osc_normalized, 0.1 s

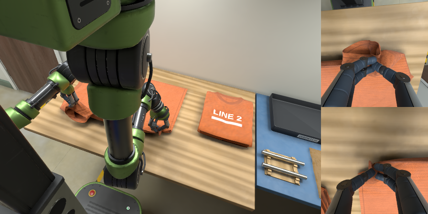R 386 -226 65, -1 0 -100, -12 99 0, 0, tips 0 -7 142, 12 8 144, -12 7 144. L 335 231 111, -1 0 -100, 16 99 0, 0, tips 0 3 141, 12 -4 144, -12 -5 144. Base. Camera -186 -394 843, 67 19 -72, 33 -94 6

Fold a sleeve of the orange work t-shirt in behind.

[0.012, -0.002, 0.008, 0.001, 0.002, 0.004, 1.00, 0.000, 0.000, 0.000, 0.000, 0.000, 0.000, 0.000, 0.000, 0.000, 0.030, 0.002, 0.019, 0.004, -0.003, -0.013, 1.00, 0.000, 0.000, 0.000, 0.000, 0.000, 0.000, 0.000, 0.000, 0.000, 0.000, 0.000, 0.000]
